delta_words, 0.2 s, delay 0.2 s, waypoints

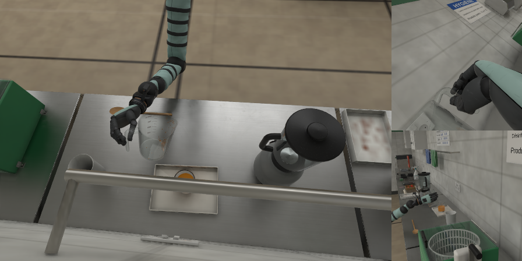R -248 627 263, 32 -10 -94, -91 -29 -28, 3, tips 14 37 124, 21 55 125, 5 56 126, -12 56 122, -29 52 109. Base. Camera 880, -4 91 41, 100 4 0

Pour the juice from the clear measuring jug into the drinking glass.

R right 1 up 1 near 1 tipaway 0 close 3t506530485i499484492m500490495r500495499l498499500 B501605499
